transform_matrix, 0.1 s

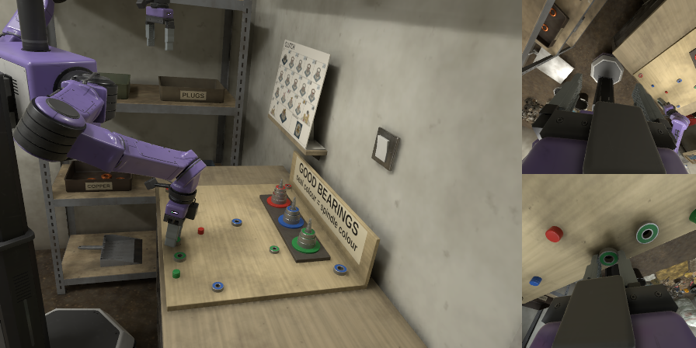R 152 -447 893, -9 13 -99, -83 -56 0, 33. L 492 50 1316, 0 0 -100, 0 -100 0, 94. Base. Camera -412 -1122 1481, 74 54 -40, 62 -78 11
right matrix: 0.552 -0.829 -0.088 0.152 -0.819 -0.559 0.128 -0.447 -0.155 0.002 -0.988 0.893; gripper: 0.033
left matrix: 1.000 0.000 0.000 0.492 0.000 -1.000 0.000 0.050 0.000 0.000 -1.000 1.316; gripper: 0.094
base: 0.000 0.000 0.000

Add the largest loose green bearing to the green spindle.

right matrix: 0.479 -0.875 -0.077 0.169 -0.864 -0.485 0.135 -0.465 -0.155 0.002 -0.988 0.918; gripper: 0.023
left matrix: 1.000 0.000 0.001 0.492 0.000 -1.000 0.000 0.050 0.001 0.000 -1.000 1.316
